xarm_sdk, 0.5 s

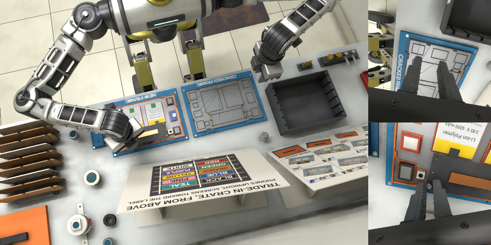R 403 -202 28, 1 1 -100, -43 90 0, 12. L 310 255 111, 0 0 -100, 100 -1 0, 25. Base. Camera 668 -67 989, -29 5 -96, 25 97 -2
right.set_servo_cartesian([403.2, -202.4, 27.9, -180.0, 0.9, -154.4])
right.set_gripper_position(94)
left.set_servo_cartesian([310.1, 255.3, 111.0, -179.8, -0.1, 89.7])
left.set_gripper_position(193)
base.move(0.0, 0.0, 0.0)

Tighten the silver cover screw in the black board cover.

right.set_servo_cartesian([403.3, -202.7, 27.9, -180.0, 0.9, -154.4])
right.set_gripper_position(43)
left.set_servo_cartesian([310.1, 255.3, 111.0, -179.8, -0.2, 89.7])
base.move(-0.1, 0.0, 0.0)
